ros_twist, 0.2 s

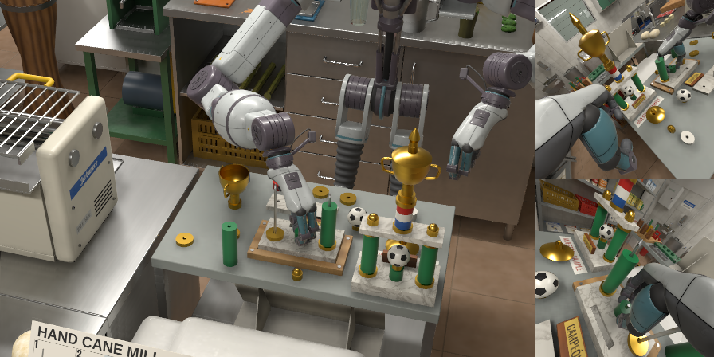R 718 -82 56, 0 4 -100, 81 58 2, 20, tips 22 38 153, 34 79 154, 9 78 153. L 574 269 204, 0 0 -100, -94 33 0, 29, tips 24 -24 133, 24 -92 135, 9 -54 93. Base. Camera 2157 236 1273, -78 -22 -58, -27 96 0

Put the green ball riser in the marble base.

right_twist: {linear: {x: -0.001, y: 0.000, z: 0.013}, angular: {x: 0.00, y: 0.00, z: 0.00}}
right_gripper: {position: 0.005}
right_thumb: {thumb_x: 0.000, thumb_y: 0.000, thumb_z: 0.000}
right_index: {index_x: 0.000, index_y: 0.000, index_z: 0.000}
right_middle: {middle_x: 0.000, middle_y: 0.000, middle_z: 0.000}
left_twist: {linear: {x: 0.000, y: 0.000, z: 0.000}, angular: {x: 0.00, y: 0.00, z: 0.00}}
left_gripper: {position: 0.030}
left_thumb: {thumb_x: 0.000, thumb_y: 0.000, thumb_z: 0.000}
left_index: {index_x: 0.000, index_y: 0.000, index_z: 0.000}
left_middle: {middle_x: 0.000, middle_y: 0.000, middle_z: 0.000}
cmd_vel: {linear: {x: 0.000, y: 0.000}, angular: {z: 0.00}}
